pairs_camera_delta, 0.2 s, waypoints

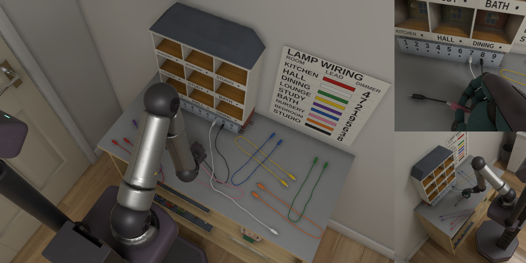R -39 87 1447, -32 17 93, 65 -68 35, 0, tips 18 36 106, 18 57 108, 7 45 63, -10 43 56, -22 41 51. Base. Camera 1327, -5 -52 -85

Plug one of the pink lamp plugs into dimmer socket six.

position x=+25 y=-54 z=+34 rotation rx=+4.7 ry=+25.4 rz=+30.8 thumb thumb_x=+3 thumb_y=+18 thumb_z=-11 index index_x=+4 index_y=-18 index_z=-13 middle middle_x=+0 middle_y=+0 middle_z=+0 ring ring_x=+0 ring_y=-1 ring_z=+1 little little_x=+0 little_y=+0 little_z=+0 | base forward=+0 left=+0 turn_left=+0.0
